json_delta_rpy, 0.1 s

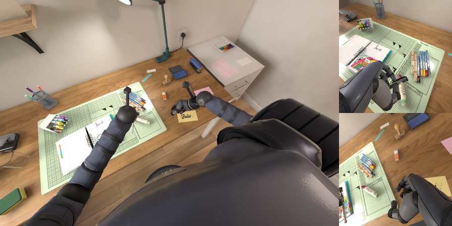R 416 -209 866, 6 84 -55, 67 -44 -59, 14, tips 17 26 107, 17 67 107, 7 44 74, -10 40 66, -21 40 59. L 497 -29 877, 21 -50 -84, -57 -76 31, 2, tips 16 -35 107, 18 -58 109, 6 -45 63, -10 -43 56, -22 -42 51. Camera 108 -33 1486, 43 -24 -87, -49 -87 0

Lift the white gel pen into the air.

{"right": {"position": {"x": -4.2, "y": -19.3, "z": -1.8}, "rotation": {"roll": -3.6, "pitch": -1.2, "yaw": 1.5}, "grip": 0.14}, "left": {"position": {"x": -6.7, "y": 2.5, "z": -6.4}, "rotation": {"roll": 2.5, "pitch": 0.1, "yaw": -3.0}, "grip": 0.00}}
